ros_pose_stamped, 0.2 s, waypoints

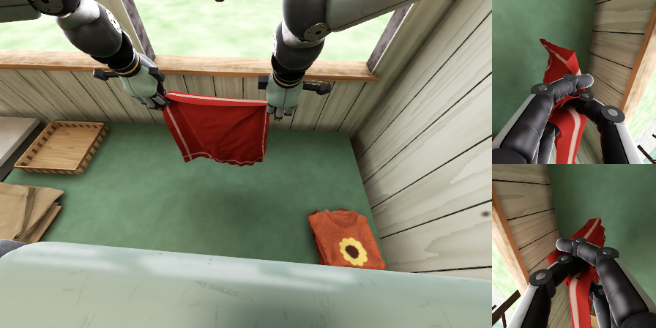R 544 -48 446, 42 0 -91, -91 0 -42, 0, tips 0 9 139, 23 -11 140, 0 18 151, -23 -13 140. L 547 275 453, 43 0 -90, 90 -1 43, 0, tips 0 -3 141, 23 13 139, 0 -15 150, -23 13 140. Base. Head 5 57. Camera 125 7 803, 54 4 -84, 8 -100 0
right_pose: {position: {x: 0.5439, y: -0.0479, z: 0.4457}, orientation: {x: -0.689, y: 0.692, z: -0.153, w: 0.153}}
right_gripper: {position: 0.0000}
right_thumb: {thumb_x: 0.0000, thumb_y: 0.0087, thumb_z: 0.1388}
right_index: {index_x: 0.0230, index_y: -0.0113, index_z: 0.1397}
right_middle: {middle_x: 0.0000, middle_y: 0.0181, middle_z: 0.1514}
right_ring: {ring_x: -0.0230, ring_y: -0.0126, ring_z: 0.1402}
left_pose: {position: {x: 0.5465, y: 0.2748, z: 0.4526}, orientation: {x: 0.692, y: 0.687, z: 0.155, w: 0.156}}
left_gripper: {position: 0.0000}
left_thumb: {thumb_x: 0.0000, thumb_y: -0.0030, thumb_z: 0.1414}
left_index: {index_x: 0.0230, index_y: 0.0130, index_z: 0.1393}
left_middle: {middle_x: 0.0000, middle_y: -0.0148, middle_z: 0.1504}
left_ring: {ring_x: -0.0230, ring_y: 0.0128, ring_z: 0.1398}
base: {forward: 0.0000, left: 0.0000, turn_left: 0.000}
head: {pan: 0.079, tilt: 1.000}

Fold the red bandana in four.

right_pose: {position: {x: 0.5210, y: -0.0466, z: 0.4390}, orientation: {x: -0.671, y: 0.711, z: -0.151, w: 0.148}}
right_thumb: {thumb_x: 0.0000, thumb_y: 0.0203, thumb_z: 0.1296}
right_index: {index_x: 0.0230, index_y: -0.0112, index_z: 0.1394}
right_middle: {middle_x: 0.0000, middle_y: -0.0133, middle_z: 0.1379}
right_ring: {ring_x: -0.0230, ring_y: -0.0136, ring_z: 0.1396}
left_pose: {position: {x: 0.5418, y: 0.2746, z: 0.4464}, orientation: {x: 0.714, y: 0.666, z: 0.149, w: 0.154}}
left_thumb: {thumb_x: 0.0000, thumb_y: -0.0201, thumb_z: 0.1288}
left_index: {index_x: 0.0230, index_y: 0.0131, index_z: 0.1394}
left_middle: {middle_x: 0.0000, middle_y: 0.0142, middle_z: 0.1375}
left_ring: {ring_x: -0.0230, ring_y: 0.0146, ring_z: 0.1384}
base: {forward: -0.0001, left: 0.0000, turn_left: 0.000}
head: {pan: 0.078, tilt: 0.998}
